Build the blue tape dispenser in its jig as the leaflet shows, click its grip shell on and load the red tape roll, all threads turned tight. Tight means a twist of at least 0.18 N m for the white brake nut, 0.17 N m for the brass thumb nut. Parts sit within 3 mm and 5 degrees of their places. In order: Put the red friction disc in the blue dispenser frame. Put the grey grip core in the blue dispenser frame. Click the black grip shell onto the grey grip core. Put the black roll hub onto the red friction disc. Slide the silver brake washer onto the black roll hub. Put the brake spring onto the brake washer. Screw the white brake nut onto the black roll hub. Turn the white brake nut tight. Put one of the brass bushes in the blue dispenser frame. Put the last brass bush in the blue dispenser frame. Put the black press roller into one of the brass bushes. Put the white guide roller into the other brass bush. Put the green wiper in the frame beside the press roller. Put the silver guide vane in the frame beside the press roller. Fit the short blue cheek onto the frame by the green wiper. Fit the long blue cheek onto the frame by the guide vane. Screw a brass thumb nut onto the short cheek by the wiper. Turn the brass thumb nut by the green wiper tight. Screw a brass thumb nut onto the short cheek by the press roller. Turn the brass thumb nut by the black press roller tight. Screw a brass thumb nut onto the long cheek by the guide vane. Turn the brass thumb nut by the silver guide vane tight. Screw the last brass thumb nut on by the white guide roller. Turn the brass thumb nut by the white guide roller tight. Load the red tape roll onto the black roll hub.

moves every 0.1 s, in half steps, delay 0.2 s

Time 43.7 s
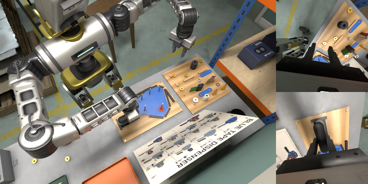C562 R483685314495600501452497587029e428613273 L547665390500600500577500436042e530622460

R494510501498498499500
R496510499
R498510499
R500510500
R500508500
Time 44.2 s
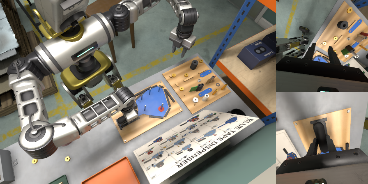C562 R482688314496600499451499587029e428614273 L547665390500600500577500436042e530622460

R500510500
R500512500
R500500500
hold
hold
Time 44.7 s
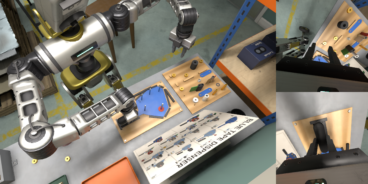C562 R482688314497600500451499587029e428615273 L546665390500600500577500436042e530622460

hold
hold
hold
R500488500
R500478500
hold
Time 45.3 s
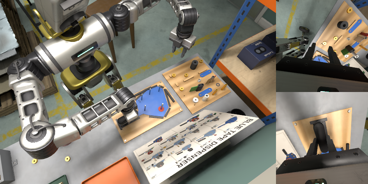C562 R482688314496600500451498587029e428615273 L547665390500600500577500436042e530622460

hold
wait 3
R502502500
R502506501500502498500
R502508501
R500510500
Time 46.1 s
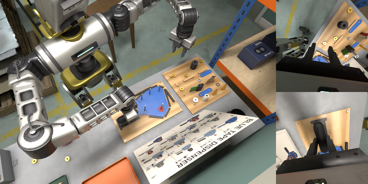C562 R482686314496600499451499587029e428613273 L547665390500600500577500436042e530622460

R500510500
R500510500
R500508500
R500508500
R500508500
